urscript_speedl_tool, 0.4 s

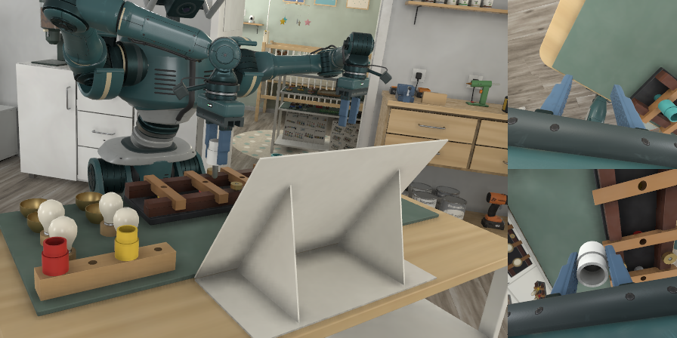R -50 284 974, 0 100 0, -57 0 82, 37. L 289 254 1345, 0 100 -1, -57 -1 -82, 56. Base. Camera 444, 3 30 95, 100 -10 0

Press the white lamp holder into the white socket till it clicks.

speedl(in_tool([-0.184, 0.132, 0.015, 0.00, 0.00, 0.00]), a=5) # right
rq_move(192) # right
speedl(in_tool([0.000, 0.000, 0.000, 0.00, 0.00, 0.00]), a=5) # left
rq_move(126) # left
set_base([0.000, 0.000, 0.000])
